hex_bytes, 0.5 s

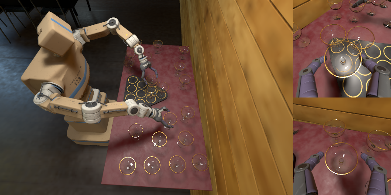R 154 894 424, 76 64 9, 12 0 -99, 99, tips 0 -57 146, 0 59 147. L 41 877 742, 40 75 -53, -80 0 -60, 86, tips 0 53 146, 0 -49 147. Base. Camera 1009, 0 84 55, 100 0 0

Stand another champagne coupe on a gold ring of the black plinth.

7687FE8768037F98014BF8008228018007AD7FF7728058A87F980A7FA6F9800800800800800800800800800
